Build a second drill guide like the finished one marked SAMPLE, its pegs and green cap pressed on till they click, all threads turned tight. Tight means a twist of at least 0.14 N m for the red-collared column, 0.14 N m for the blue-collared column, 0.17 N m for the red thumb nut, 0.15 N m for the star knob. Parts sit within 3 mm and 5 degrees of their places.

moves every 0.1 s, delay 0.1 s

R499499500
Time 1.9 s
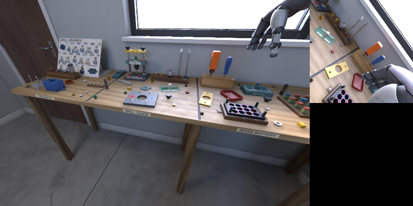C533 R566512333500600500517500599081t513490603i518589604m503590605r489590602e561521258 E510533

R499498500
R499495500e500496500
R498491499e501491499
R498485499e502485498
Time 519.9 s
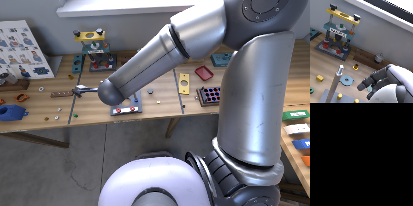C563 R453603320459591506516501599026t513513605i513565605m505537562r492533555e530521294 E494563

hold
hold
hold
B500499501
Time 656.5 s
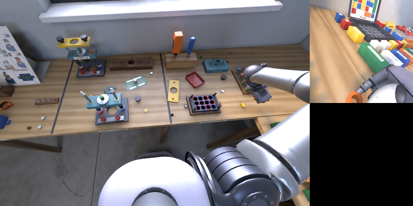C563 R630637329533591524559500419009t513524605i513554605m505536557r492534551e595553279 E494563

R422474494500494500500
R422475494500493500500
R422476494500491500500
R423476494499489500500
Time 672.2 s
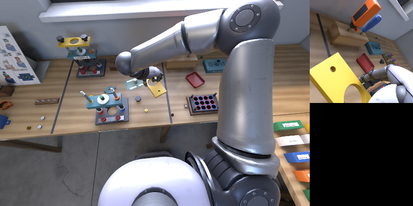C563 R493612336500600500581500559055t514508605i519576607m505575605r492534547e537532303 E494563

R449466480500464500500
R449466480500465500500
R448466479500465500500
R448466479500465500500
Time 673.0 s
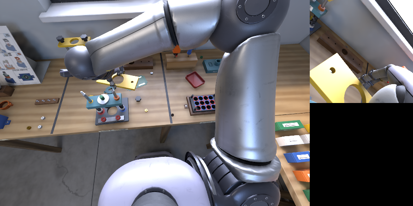C563 R459591323500600500517500599055t512507605i519576607m505574605r492535547e528523296 E494563

R449483479500478500500t501519498r500501499
R457496483500483500500
R470510488500488500500
R482522493500492500500
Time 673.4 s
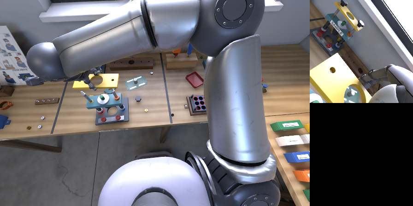C563 R444586317501600500493500600055t513507605i519576607m505574605r492536547e521524295 E494563

R492524496500495501500
R497518498
hold
hold
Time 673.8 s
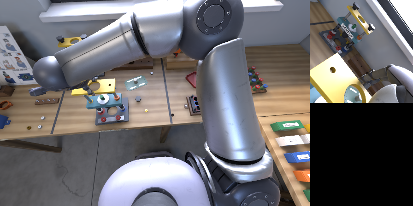C563 R441593316500600500487500599055t513507605i519576607m505574605r492536547e517526296 E494563

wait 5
R500499500
hold
hold
R500501499500499499500
R500502499
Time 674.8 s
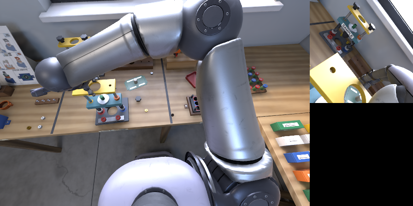C563 R441593316500600500487500599055t513507605i519576607m505574605r492536547e517527296 E494563

R500503499500498498500
R500503499500498498500
R499503498500498498500
R499504498
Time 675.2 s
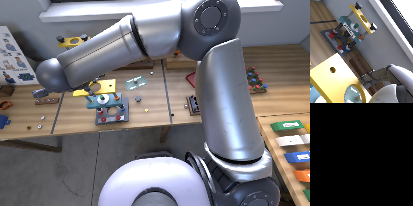C563 R441594316502600500485500599055t513507605i519576607m505574605r492536547e517527296 E494563

R499506499500499499500
R500509499
R500514499
R500516499
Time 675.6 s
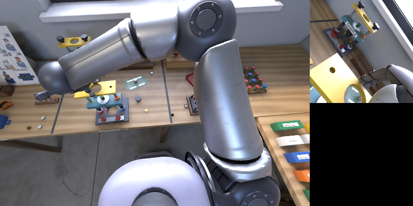C563 R441597316503600500484501599055t513507605i519576607m505574605r492536547e516528296 E494563

R500513500
hold
hold
hold
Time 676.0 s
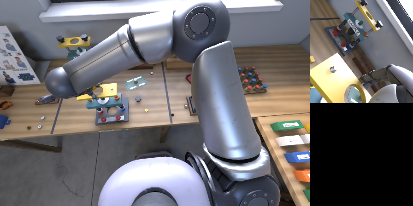C563 R441600316503600500484501599055t513507605i519576607m505574605r492536547e515529297 E494563

Rt500515499i500498500m499488498
Rt500505500i500499500m500496500
Rt500499500i500501500m500501500
Rt500498500i500502500m501502500
Rt500497500i500504500m500503500
Rt500496500m500504500
R500500499t500490500i500506499m500507500r500499504
Ri500506498r500497505
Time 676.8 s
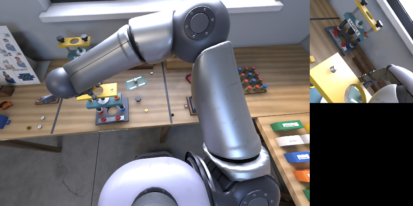C563 R441601316503600500484501599064t513503605i520581607m505579605r492536547e515529297 E494563

Rr500498506
Ri500502499r500499505
R500498500i500500499r500500504
R501488500
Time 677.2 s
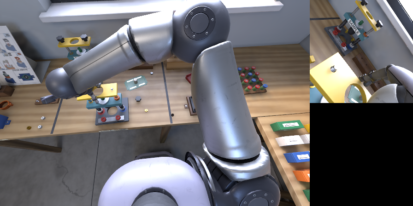C563 R441601316503600500484501599075t513495605i519582606m505583605r492534553e515529297 E494563

R501478500500499500500i501502499
R501479500
Ri501504498
hold
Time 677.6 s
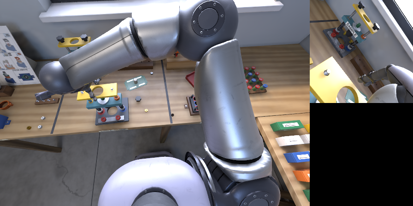C563 R441596316503600500483501599074t513495605i520580607m505584605r492534555e516528297 E494563

hold
hold
R508492504500498500500t500504500i500503498m500496500
R518486509500496500500t500511500i500495499m500488500
R532488516500493500500t500511500m500488500
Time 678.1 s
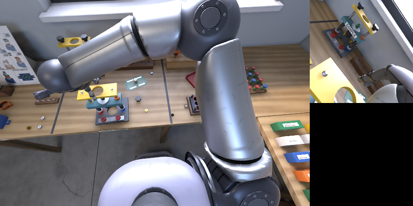C563 R442595316503600500483501598073t513495605i520580607m505583605r492534555e517527296 E494563

R544496521500491501500t499510499i500496498m500494500
R553509526500488501500t499502500i500495499m500496500
R556520528500486501500t500503500i500499499m500497500
R554533526500484501500i500496500
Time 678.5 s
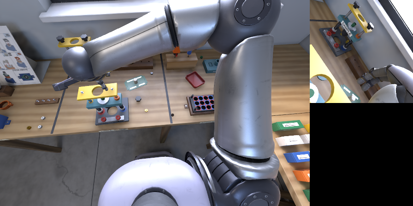C563 R453592323502600500474500597053t513507605i520574606m505572605r492534555e532526299 E494563

R548544523500484501500i500501500m500499500
R539555518499484500500t500509499i500496500m500496499r500500499e543534514
R530562514499484500500t500502500i500498500m500498500r500500501
R521568509500485500500t500510499i500493500m500495499r500500499
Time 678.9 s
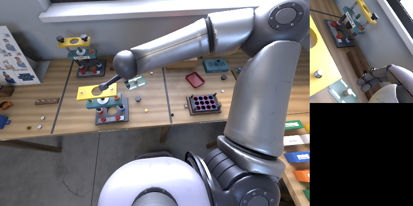C563 R469605331501600500458500591048t513510605i520572606m505569605r492534555e549533303 E494563

R514569506500487501500t500496500i500499500m500502500r500500501
R507562502500490501500
R503550501i500502500
R501532500500497500500
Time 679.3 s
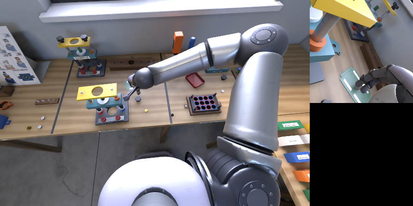C563 R475626333500600500444500583044t513512604i520568605m505568605r492534555e554546308 E494563

R500517499
hold
hold
hold
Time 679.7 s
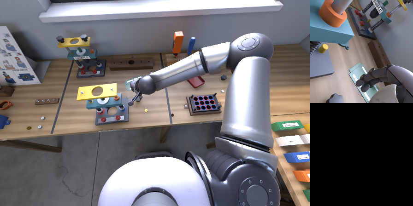C563 R475634333500600500442500582047t513509604i520569606m505569605r492534556e553551309 E494563

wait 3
R498499499
Re502504501
hold
hold
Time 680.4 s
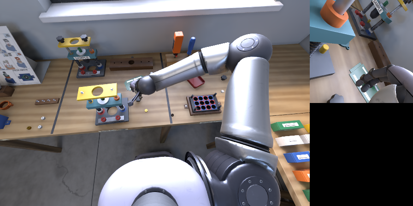C563 R475635333500600500442500582047t513509604i520569606m505569605r492534556e553551310 E494563

R500499500
hold
hold
R499508499
R499516500
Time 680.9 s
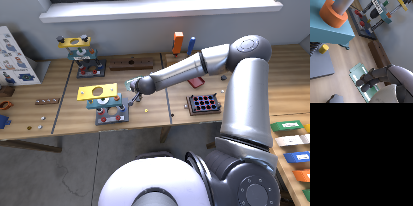C563 R475635334500600500442500582047t513509604i520569606m505569605r492534556e554552310 E494563

R498526499
R498529500
R498528499
R499522499
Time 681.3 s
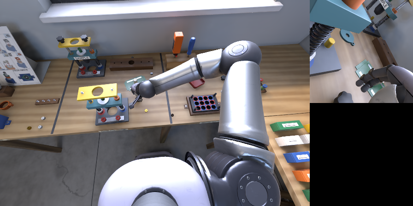C563 R475642334500600500442500582047t513509604i520569606m505569605r492534556e552557311 E494563

R499514499
hold
hold
hold
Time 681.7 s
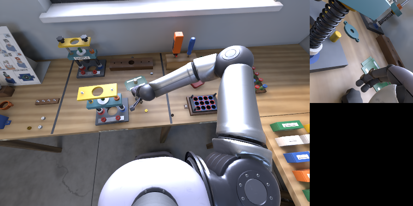C563 R475647334500600500442500582047t513509604i520569606m505569605r492534556e551561312 E494563

hold
Rt500505500i500496500m500496500
Rt500506500i500495500m500495500
Ri500495500
Rt500505500i500495500m500496500
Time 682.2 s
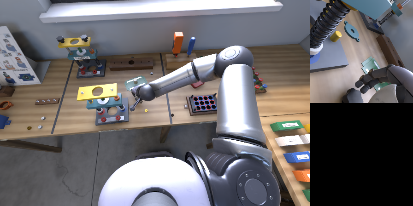C563 R475647334500600500442500582040t513513604i520565606m505566605r492534556e551561312 E494563

Rt500504500i500495500m500496500
Rt500504500i500494500m500496500
Rt500504500i500494500m500496500
Rt500504500i500494500m500496500
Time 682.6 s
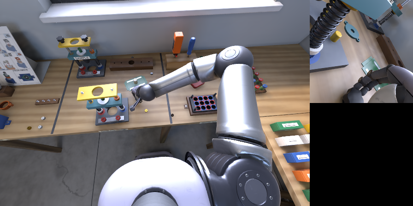C563 R475647334500600500442500582030t513517605i520560606m505561605r492534556e551561312 E494563

Rt500499500i500499500m500496501
Rm500496501
Rt500502500i500498499m501500500
Rt500508499i500494499m500499499r500500499
